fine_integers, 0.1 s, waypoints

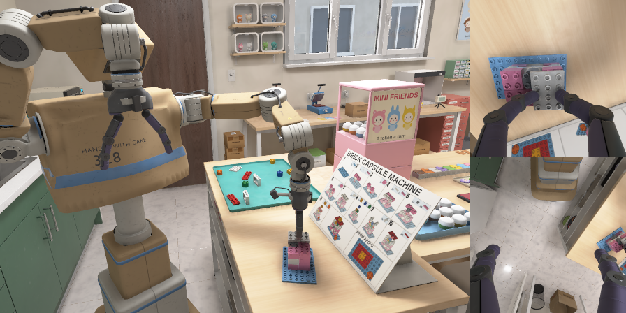R 342 -55 419, 0 0 -100, 0 100 0, 126, tips 0 -74 146, 0 74 147. L 453 363 93, 0 0 -100, -67 74 0, 21, tips 0 18 146, 0 -20 146. Base. Camera 985 -279 629, -75 58 -33, 62 78 -4
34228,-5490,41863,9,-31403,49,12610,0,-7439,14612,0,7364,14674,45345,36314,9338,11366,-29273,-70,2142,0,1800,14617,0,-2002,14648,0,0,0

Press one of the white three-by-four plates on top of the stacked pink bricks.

34217,-5510,41869,7,-31413,29,12610,0,-7436,14613,0,7360,14675,45329,36310,8743,11490,-29224,39,667,0,1075,14299,0,-921,14263,50,-24,0
